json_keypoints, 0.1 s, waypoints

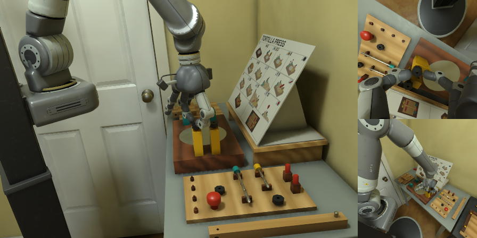R 345 -327 150, 0 0 -100, 14 99 0, 25, tips 0 -25 157, 30 125 157, 0 23 160, -30 124 157. Base. Camera -100 -926 461, 51 78 -36, 81 -58 -11
{"arm": {"points": [345.7, -326.3, 269.7, 342.3, -348.8, 149.8, 348.6, -304.4, 149.7], "thumb": [0.0, -25.0, 157.3], "index": [30.3, 124.7, 156.8], "middle": [0.0, 23.2, 160.1], "ring": [-30.3, 124.4, 157.2]}, "base": [0.0, 0.0, 0.000]}

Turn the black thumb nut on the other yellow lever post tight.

{"arm": {"points": [344.9, -327.1, 269.6, 351.9, -348.7, 149.7, 337.7, -306.1, 149.5], "thumb": [0.0, -24.8, 157.3], "index": [30.3, 124.8, 156.8], "middle": [0.0, 22.6, 159.9], "ring": [-30.3, 123.8, 157.1]}}
